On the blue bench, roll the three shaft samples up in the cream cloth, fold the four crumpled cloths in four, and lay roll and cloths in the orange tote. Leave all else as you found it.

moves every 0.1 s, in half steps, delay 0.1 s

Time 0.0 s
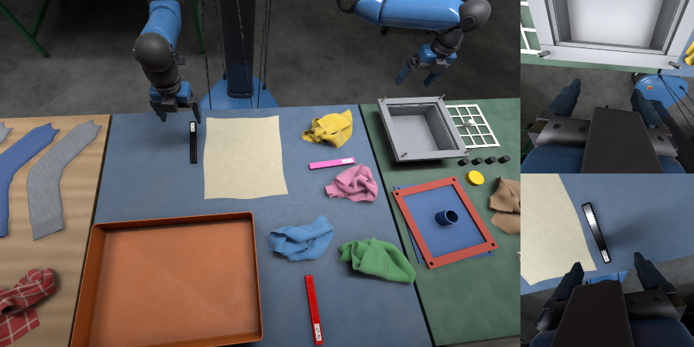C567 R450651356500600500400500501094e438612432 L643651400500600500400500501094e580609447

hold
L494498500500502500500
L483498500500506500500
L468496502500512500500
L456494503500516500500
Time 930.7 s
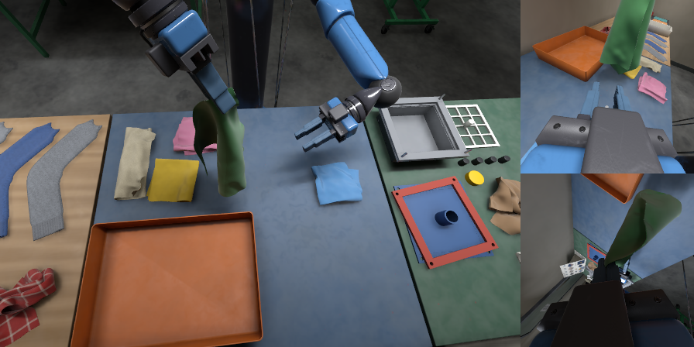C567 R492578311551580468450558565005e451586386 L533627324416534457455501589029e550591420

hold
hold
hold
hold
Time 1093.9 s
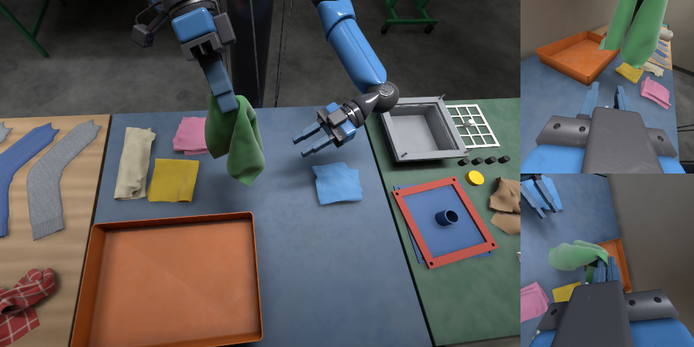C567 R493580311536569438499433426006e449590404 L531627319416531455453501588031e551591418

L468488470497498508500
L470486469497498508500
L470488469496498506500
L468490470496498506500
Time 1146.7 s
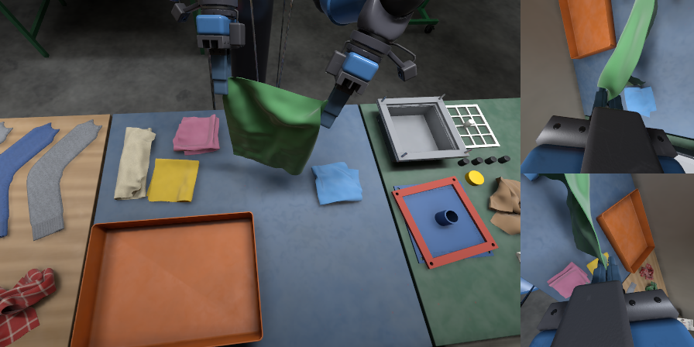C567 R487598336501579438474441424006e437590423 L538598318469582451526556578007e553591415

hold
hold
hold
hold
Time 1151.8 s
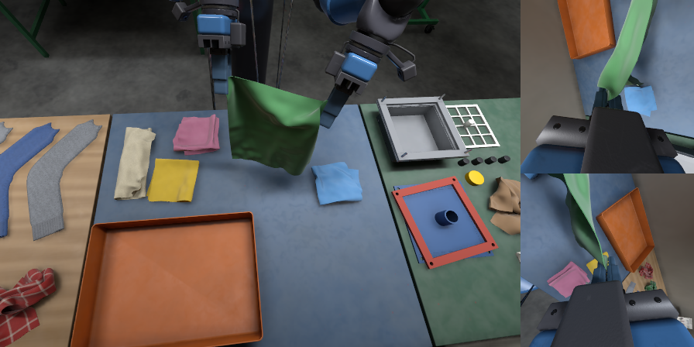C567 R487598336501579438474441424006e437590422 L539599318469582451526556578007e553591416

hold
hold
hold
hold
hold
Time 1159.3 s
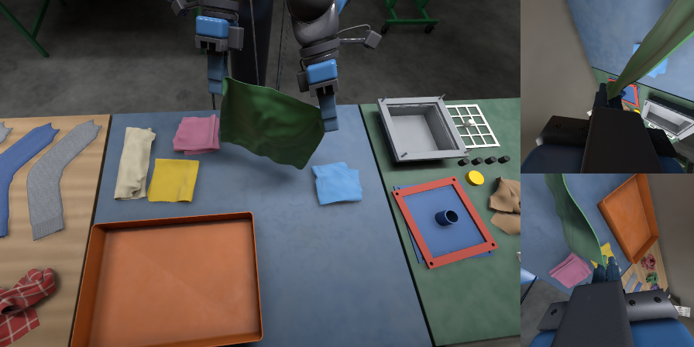C567 R483600338492582444473444422006e439590421 L544601317533573440528553580007e556591418

hold
hold
hold
hold
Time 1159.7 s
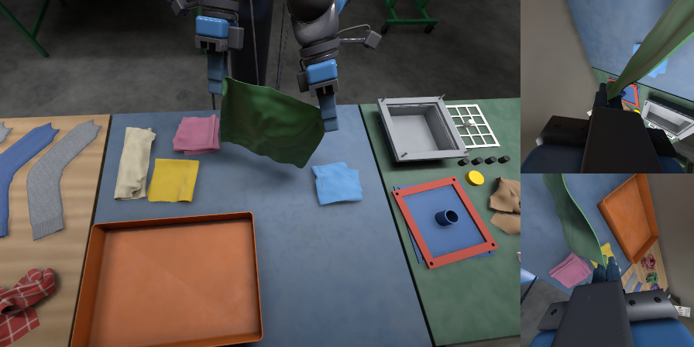C567 R483600338492582444473444422006e439590421 L544601317533573440528553580007e556591418

hold
hold
hold
hold
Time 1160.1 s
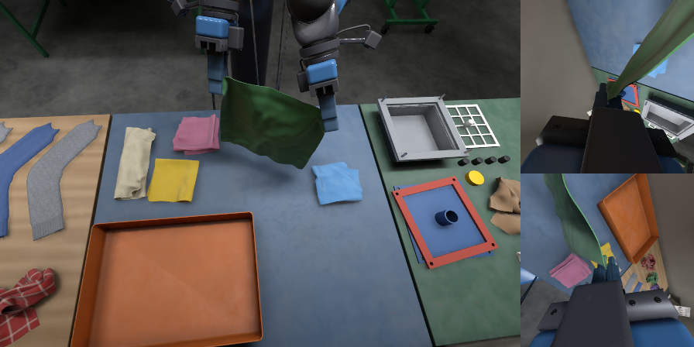C567 R483600338492582444473444422006e439590421 L544601317533573440528553580007e556591418

hold
hold
hold
hold
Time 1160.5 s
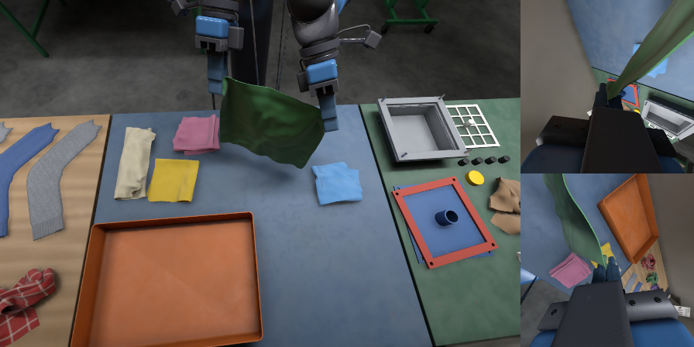C567 R483600338492582444473444422006e439590421 L544601317533573440528553580007e556591418

hold
hold
hold
hold
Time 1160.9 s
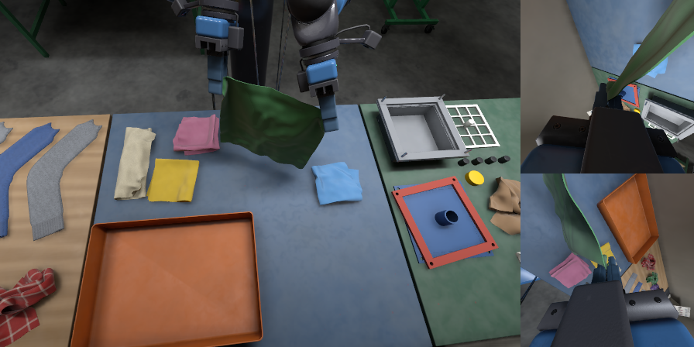C567 R483600338492582444473444422006e439590421 L544601317533573440528553580007e556591418

hold
hold
hold
hold
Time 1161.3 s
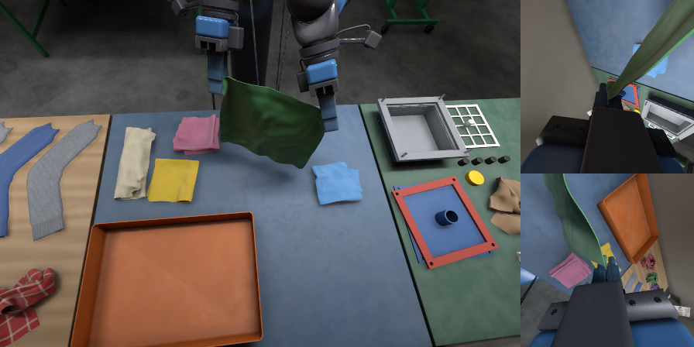C567 R483600338492582444473444422006e439590421 L544601317533573440528553580007e556591418

hold
hold
hold
hold
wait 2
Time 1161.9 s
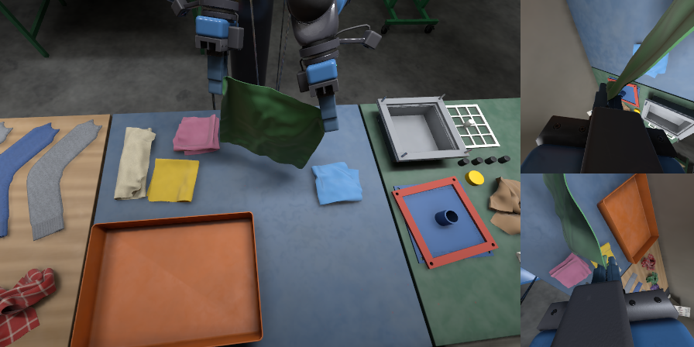C567 R483600338492582444473444422006e439590421 L544601317533573440528553580007e556591418

hold
hold
hold
hold
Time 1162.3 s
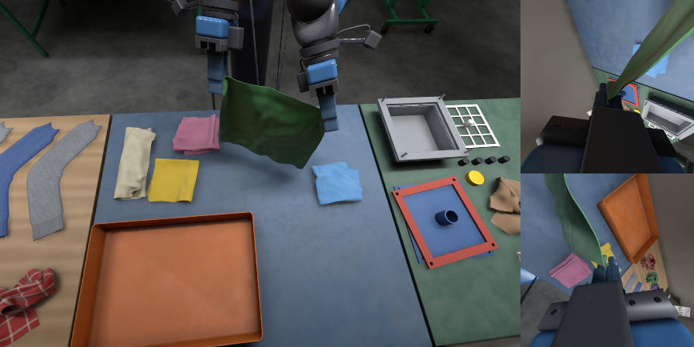C567 R483600338492582444473444422006e439590421 L544601317533573440528553580007e556591418

hold
hold
hold
hold
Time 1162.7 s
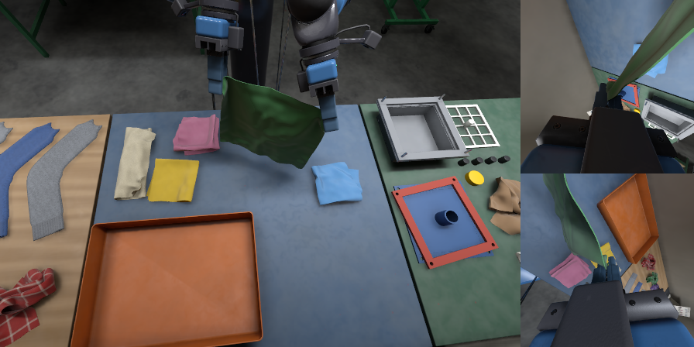C567 R483600338492582444473444422006e439590421 L544601317533573440528553580007e556591418

hold
hold
hold
hold
hold
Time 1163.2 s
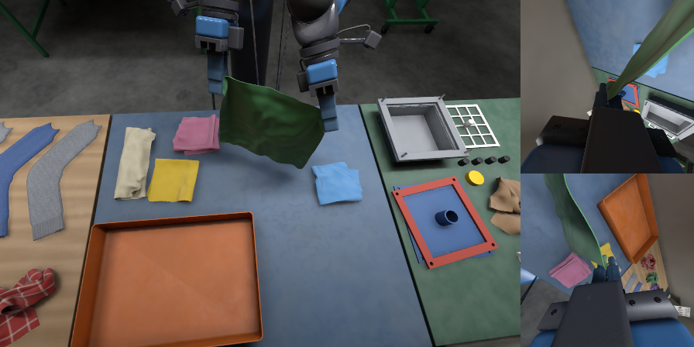C567 R483600338492582444473444422006e439590421 L544601317533573440528553580007e556591418

hold
hold
hold
hold
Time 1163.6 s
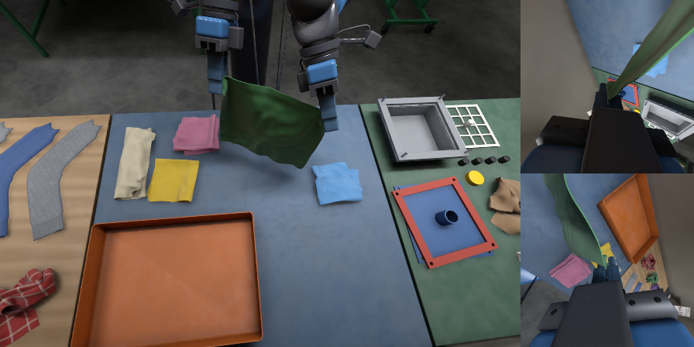C567 R483600338492582444473444422006e439590421 L544601317533573440528553580007e556591418

hold
hold
hold
hold
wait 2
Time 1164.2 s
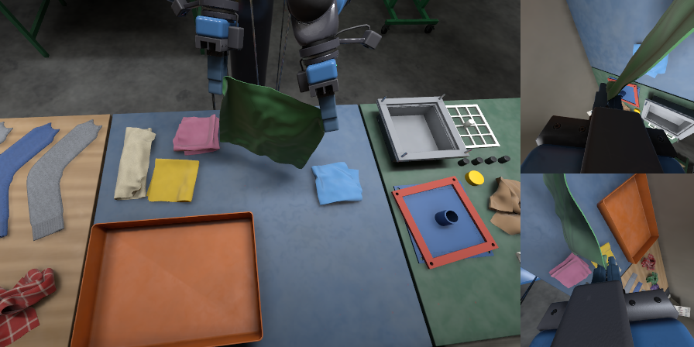C567 R483600338492582444473444422006e439590421 L544601317533573440528553580007e556591418

hold
hold
hold
hold
hold
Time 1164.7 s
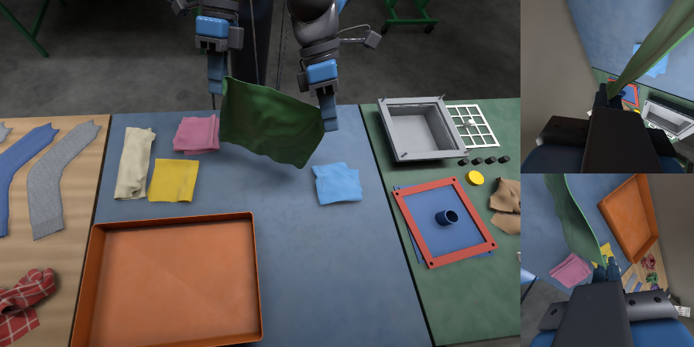C567 R483600338492582444473444422006e439590421 L544601317533573440528553580007e556591418

hold
hold
hold
hold
hold
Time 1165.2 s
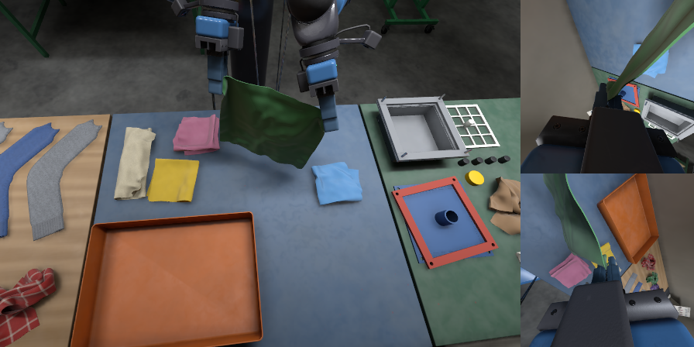C567 R483600338492582444473444422006e439590421 L544601317533573440528553580007e556591418

hold
hold
hold
hold
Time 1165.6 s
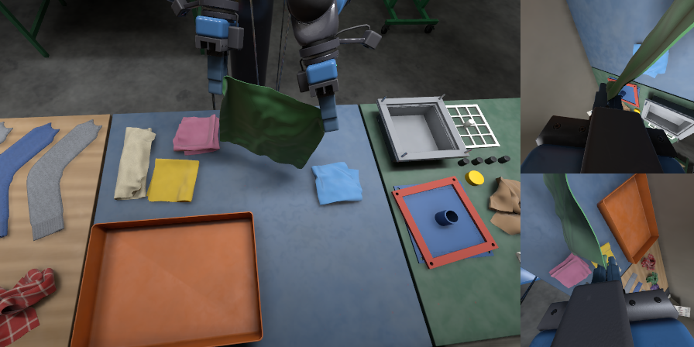C567 R483600338492582444473444422006e439590421 L544601317533573440528553580007e556591418

hold
hold
hold
hold
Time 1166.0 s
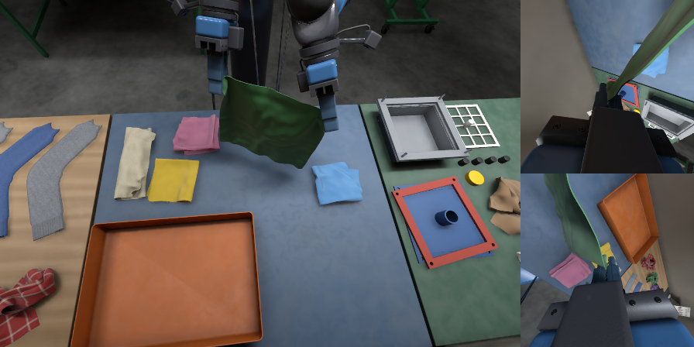C567 R483600338492582444473444422006e439590421 L544601317533573440528553580007e556591418

hold
hold
hold
hold
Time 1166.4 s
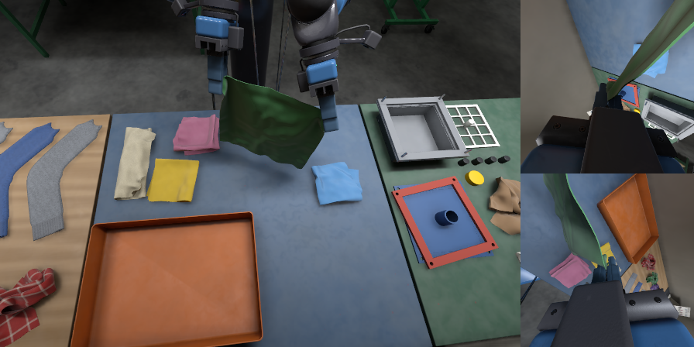C567 R483600338492582444473444422006e439590421 L544601317533573440528553580007e556591418

hold
hold
hold
hold
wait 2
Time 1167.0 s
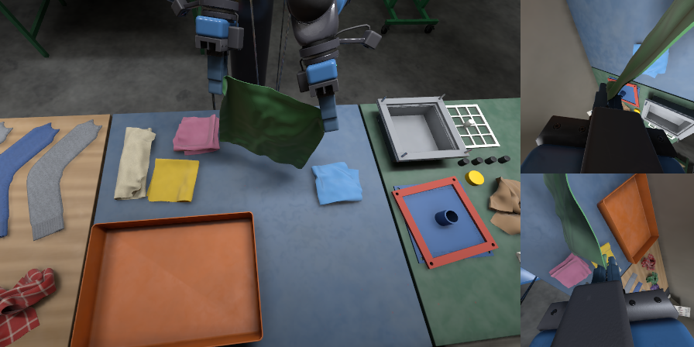C567 R483600338492582444473444422006e439590421 L544601317533573440528553580007e556591418

hold
hold
hold
hold
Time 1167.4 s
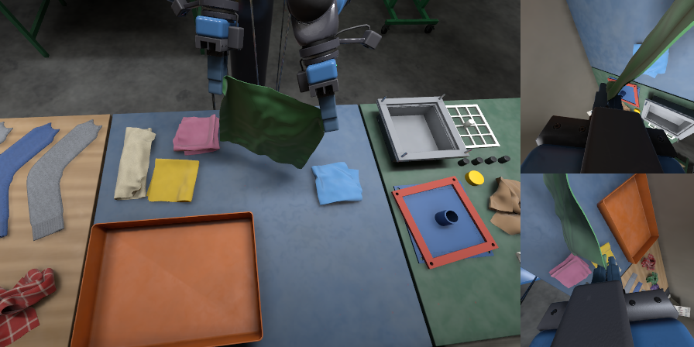C567 R483600338492582444473444422006e439590421 L544601317533573440528553580007e556591418

hold
hold
hold
hold
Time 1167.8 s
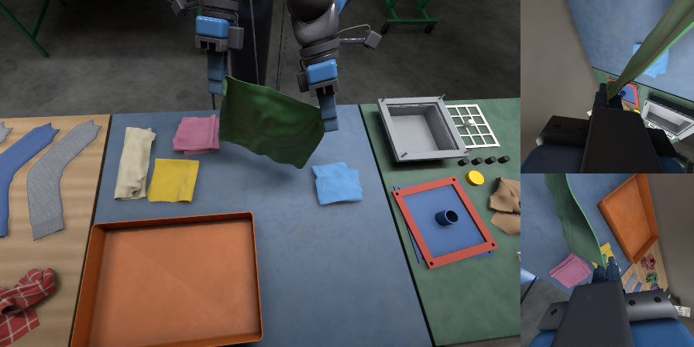C567 R483600338492582444473444422006e439590421 L544601317533573440528553580007e556591418

hold
hold
hold
hold
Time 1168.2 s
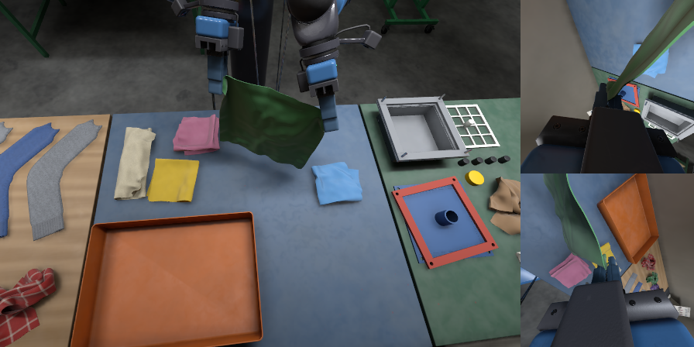C567 R483600338492582444473444422006e439590421 L544601317533573440528553580007e556591418

hold
hold
hold
hold
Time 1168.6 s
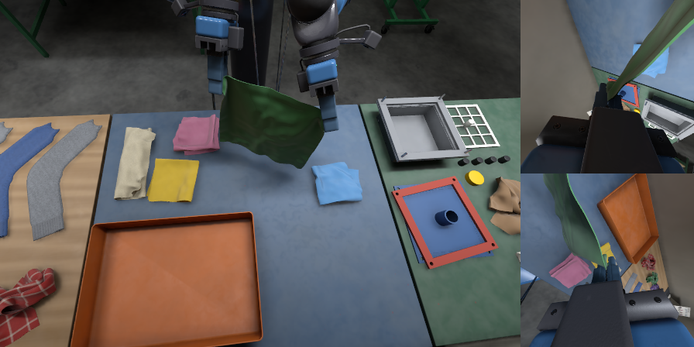C567 R483600338492582444473444422006e439590421 L544601317533573440528553580007e556591418

hold
hold
hold
hold
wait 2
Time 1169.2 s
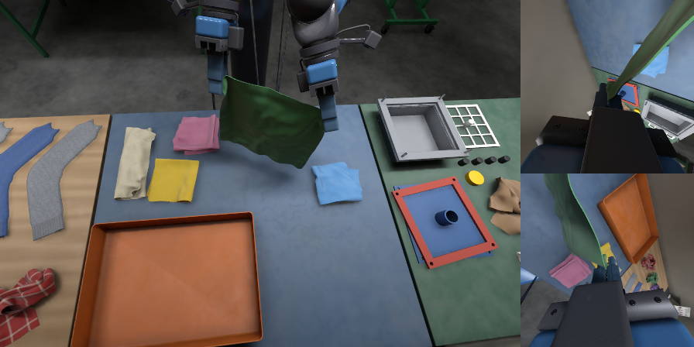C567 R483600338492582444473444422006e439590421 L544601317533573440528553580007e556591418

hold
hold
hold
hold
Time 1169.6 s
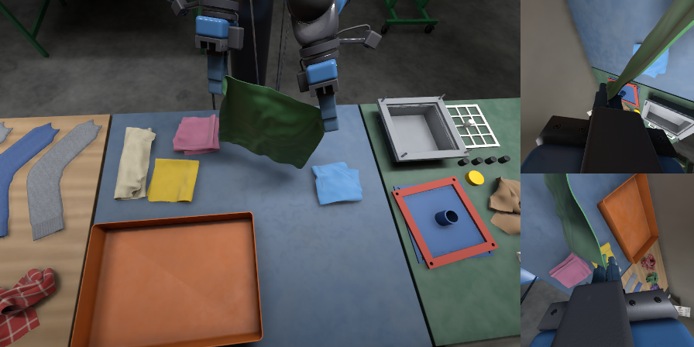C567 R483600338492582444473444422006e439590421 L544601317533573440528553580007e556591418

hold
hold
hold
hold
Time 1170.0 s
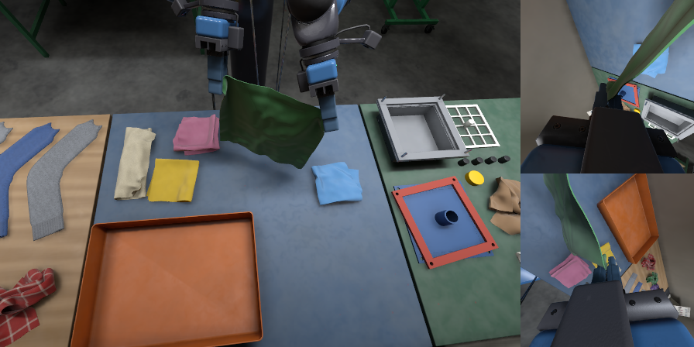C567 R483600338492582444473444422006e439590421 L544601317533573440528553580007e556591418

hold
hold
hold
hold
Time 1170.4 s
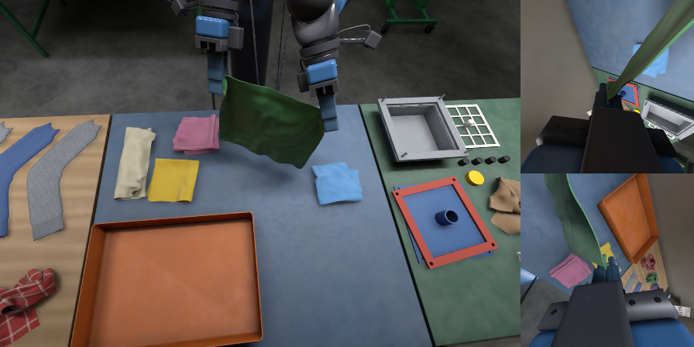C567 R483600338492582444473444422006e439590421 L544601317533573440528553580007e556591418

hold
hold
hold
hold
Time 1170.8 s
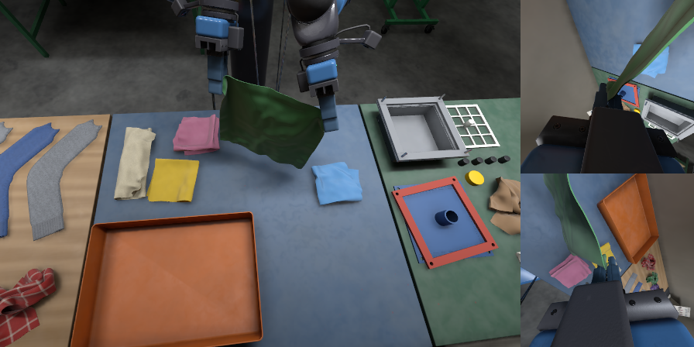C567 R483600338492582444473444422006e439590421 L544601317533573440528553580007e556591418

R503504503502500499500 L501504504502500499500
R507510508504500499500 L506510509
R511518511506500498500 L512518513504500499500
R513522516508500499500 L515522516506500500500
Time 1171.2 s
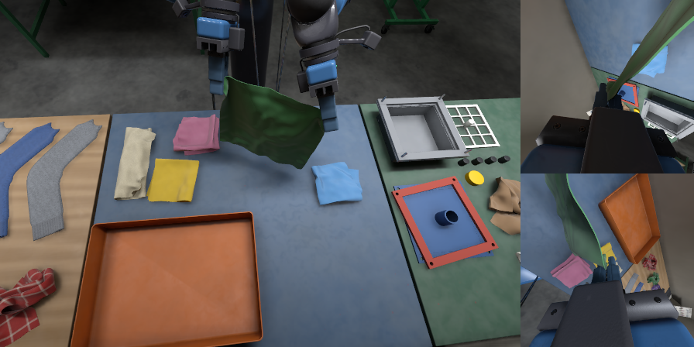C567 R484601338492583445473445421006e439590421 L544602318533573440528553580007e556591419

R514528520510500498500 L516528519508498499500
R517534521511500496500 L516534519509498496500
R511540517511500496500 L510540515511500496500
R503540507511500496500 L504540509513500495500
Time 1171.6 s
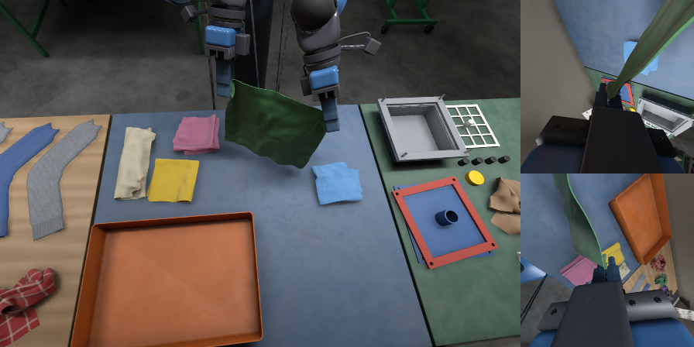C567 R487608342494587451472451418006e438590421 L548608322534576445528548583007e558590423

R496534489510500498500 L496534491511500496500
R489528472508500499500 L491528471510500498500
R488524464508500499500 L488524464510500498500
R488522464506500500500 L488522464508500499500
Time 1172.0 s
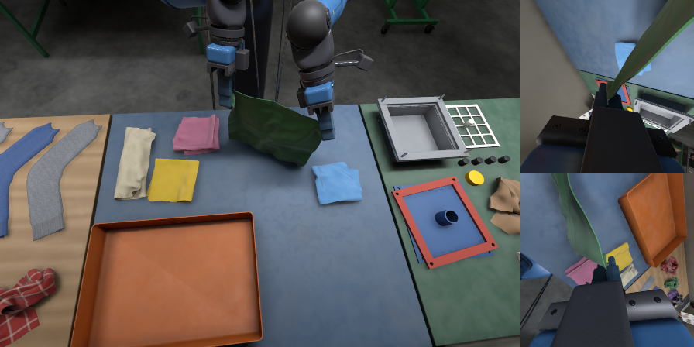C567 R487615341495590457471458414006e439590421 L547616320537579451529540587007e556591419

R488522466506502500500 L488524466506502500500
R488522466506502500500 L488524466506502500500
R488522466506500500500 L488522466506500500500
R487522467506500500500 L487522467506500500500
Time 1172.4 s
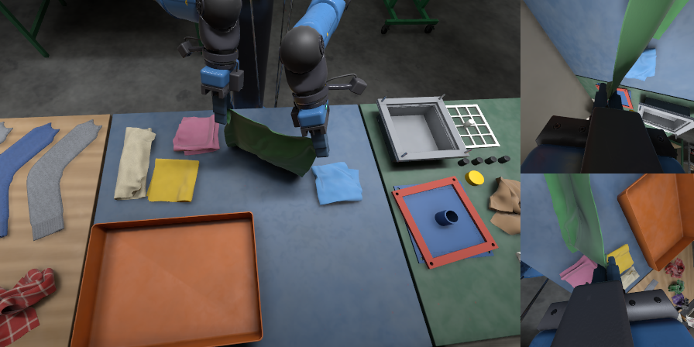C567 R484621333495593462470463412006e443591417 L545621312537582456530534589007e552591410

R487524468506500500500 L487526468506500500500
R489528468504500500500 L487528468506502500500
R489528468504500500500 L490528470504502500500
R488528470504500500500 L490528470504500500500
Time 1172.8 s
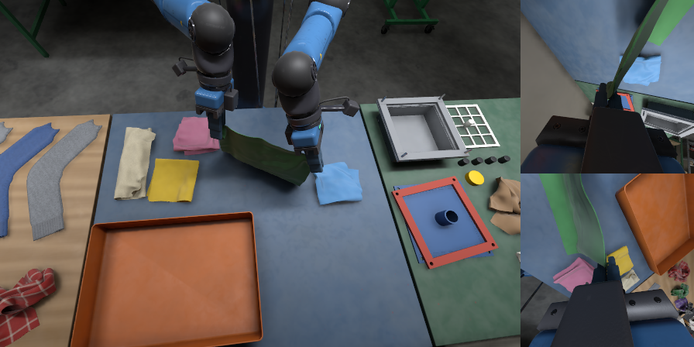C567 R481626325496594467470467411006e446591413 L542627305538584460531529590007e549590402

R491528471504500499500 L490528470504500500500
R490528470504502499500 L488528470504500500500
R490528470504502500500 L488528470504500500500
R488530470504500500500 L490530470504502500500
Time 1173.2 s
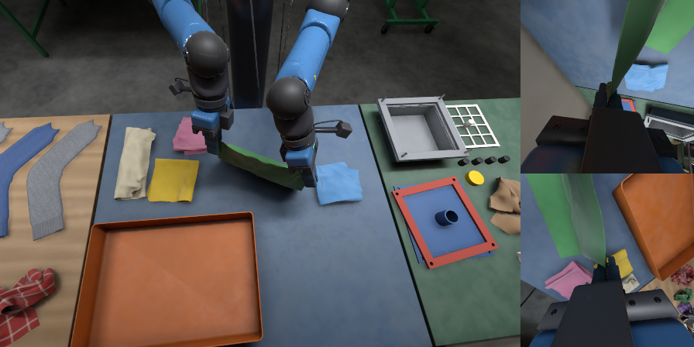C567 R479633319496595470469470410006e448591408 L540634298538585463531526591007e546589394

R489530472504500499500 L491532471506502500500
R491532473504500499500 L490532474506500498500
R491532473504500499500 L490532474504500499500
R490532474504500499500 L490532474504500500500
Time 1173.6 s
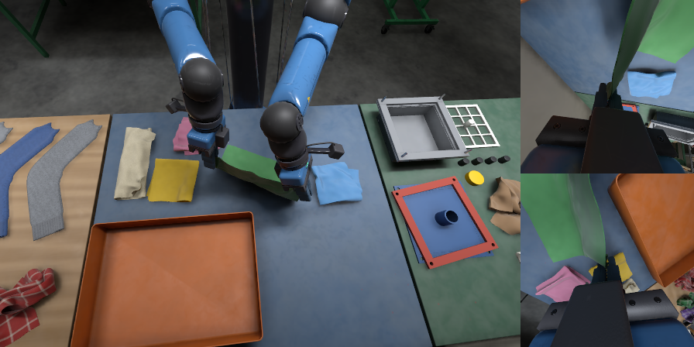C567 R477640312496596473469474409006e450590402 L538641291538586467531522592007e543586386

R491532473504500499500 L491532473506500500500
R491532473504500499500 L492532475506500500500
R493528477504500499500 L491528478
R493522481 L493522481503500501500
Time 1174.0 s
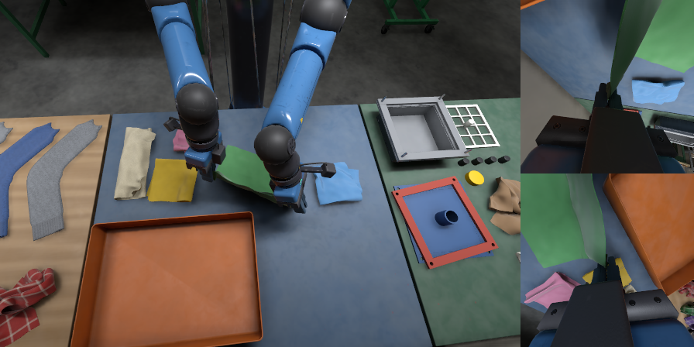C567 R475647306498597477468477408006e451589396 L536648286539587470531518593007e540582377

R495516487502500499500 L495516487503502501500
R497510493 L497510493503502501500
R499504496 L497506497502500499500
hold
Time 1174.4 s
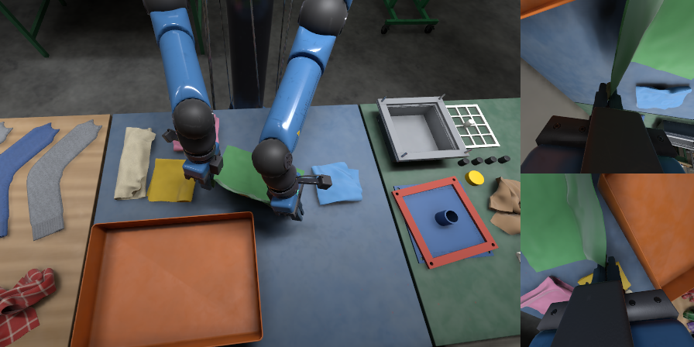C567 R474651303498598478468479408006e452588392 L534652282538588472532516593007e538579372

hold
hold
hold
hold
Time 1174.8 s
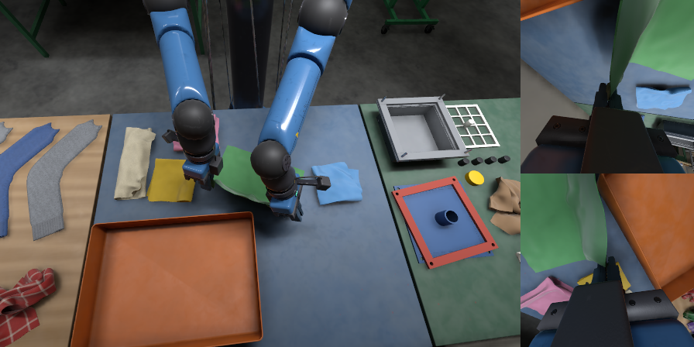C567 R473652303498598478468479408006e452588392 L534653282539588472532516593007e538579371

hold
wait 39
R502498506498500501500 L502498506498500501500
R503498512496500501500 L504498511496500501500
R506498519494500502500 L506498521494500502500
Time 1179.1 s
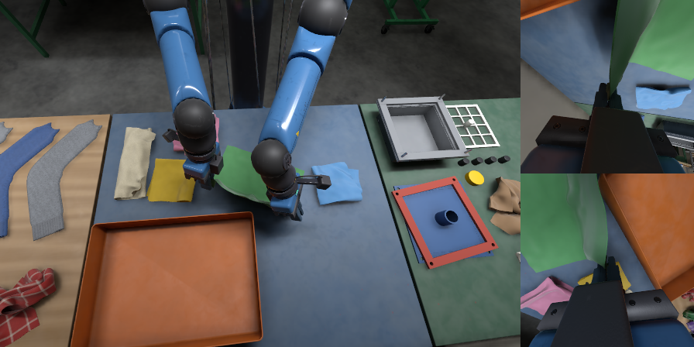C567 R474652303498597477468478408006e452588393 L534653283538588471532517593007e538579372

R508496525493500503500 L508496525493500503500
R511496532490500502500 L511496532488500503500
R512496536486500503500 L512496536486500503500
R514498540486498503500 L511498539484500504500
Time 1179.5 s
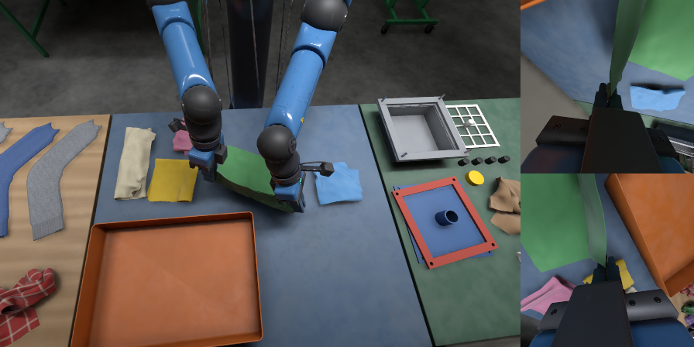C567 R475651309496596471469471409006e450590400 L536652289536586465531524592007e541584381

R514500540486498501500 L510500537483500507500
R512508536483498500500 L512506536483500507500
R513514533483498500500 L513512533483500507500
R513516533483498500500 L511516532483502507500
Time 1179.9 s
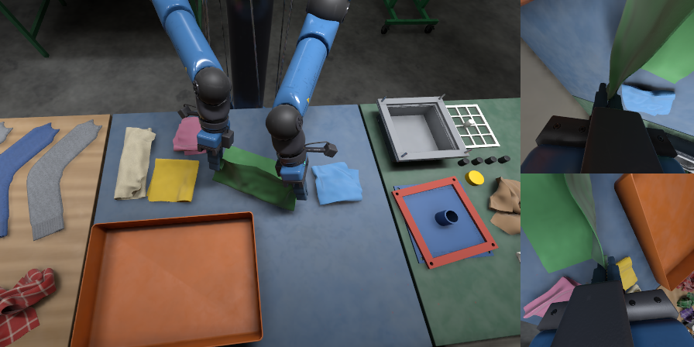C567 R478652318495591460470460413006e447591411 L539653297532583455530536588007e547589396

R513516533484498502500 L511518532481502507500
R513520533486498501500 L511522532484502509500
R512524530485498500500 L508524531486502508500
R509528529485498500500 L507526529486502508500
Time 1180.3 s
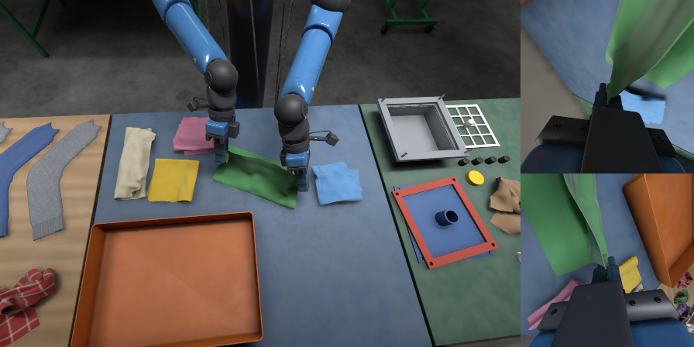C567 R481656325494586449472450418006e442591419 L541657304527579444528549583007e551591408

R509528529486498501500 L507528527486502508500
R510528526486498501500 L509528527488502507500
R510530526486498501500 L508528525488502507500
R510532524488498503500 L507530523488502507500
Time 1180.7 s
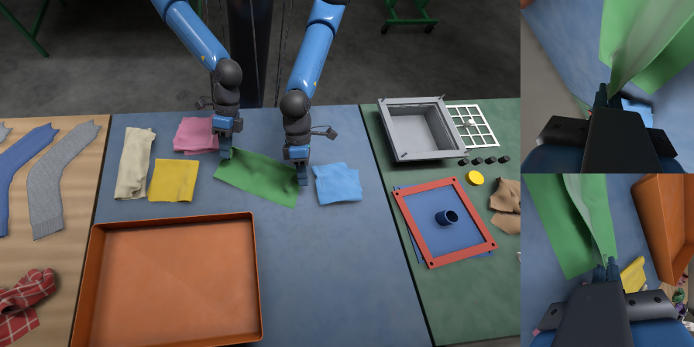C567 R483662331494579440474440424006e438590423 L543663310522574436527558577007e555591417

R508532520488498503500 L507530523490502506500
R505528517490498502500 L505526517493502505500
R503524514492498501500 L505524513495502504500
R502520510494500502500 L503518507
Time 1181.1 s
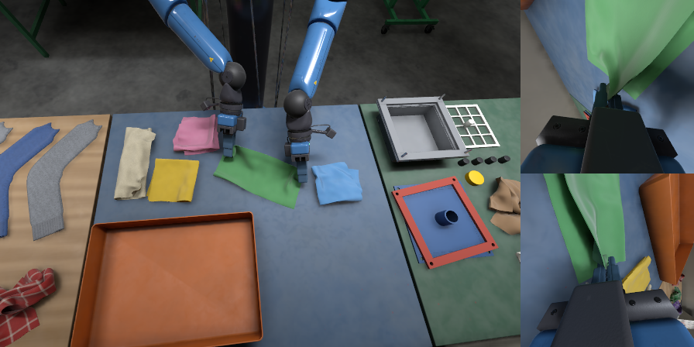C567 R485670335494573432476433430006e436590423 L544670314517570431525565572007e556590422

R502514506496500501500 L500512506499500503500
R503506503 L500506504
L501502502
R500500500
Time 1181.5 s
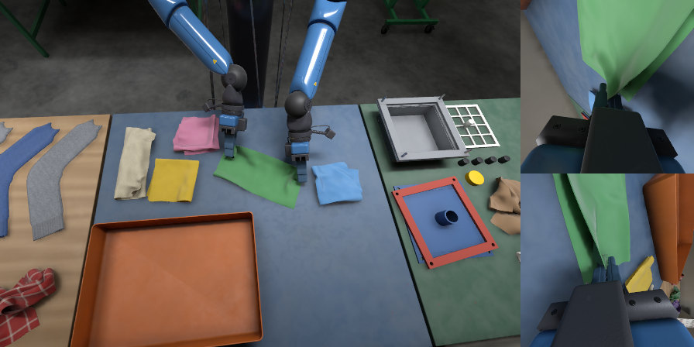C567 R486671336493572431476432431006e436590422 L544672315516570431524565572007e556590422

hold
hold
hold
hold
hold
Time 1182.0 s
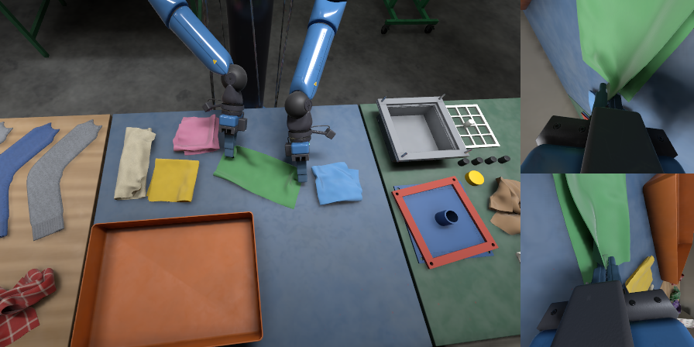C567 R485672336493572431476432431006e436590422 L544672315516570431524565572007e556590422

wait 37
R497502497500500500490 L500500500498500501490
R496502495500500500510 L499502498498500501510
R498500494500500500506 L499500498500500500506
R499498496500500500514 L499496496500500500514
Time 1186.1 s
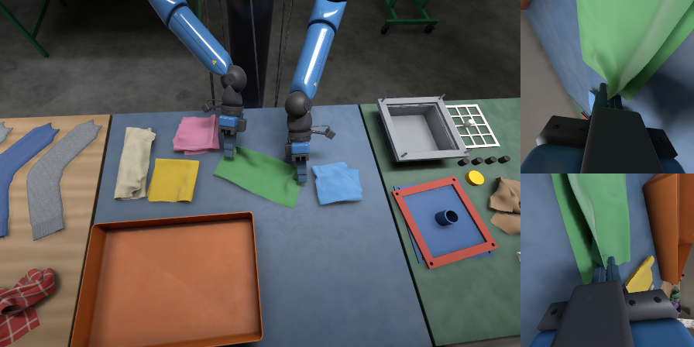C567 R485672336493572431476432431006e436590422 L544672315516570430524566571006e556590422

R498496494 L498494494
R496494495 L498494494
R498494505 L496494506
R501496519 L495496519
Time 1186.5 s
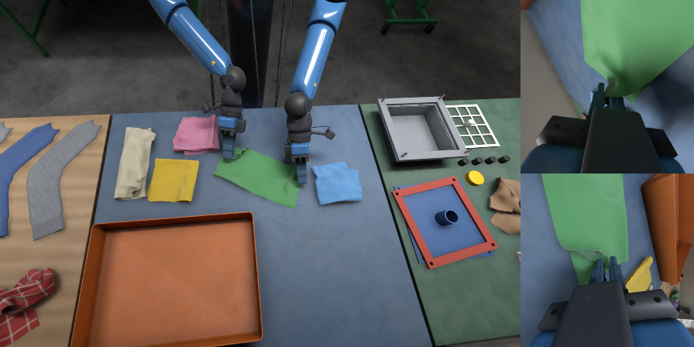C567 R484671334493572431476432431012e437590422 L544671314516570430524566571019e556590421

R503492529 L493496531
R503490535 L491492538
R504488537 L490488540
R503486535 L491488538
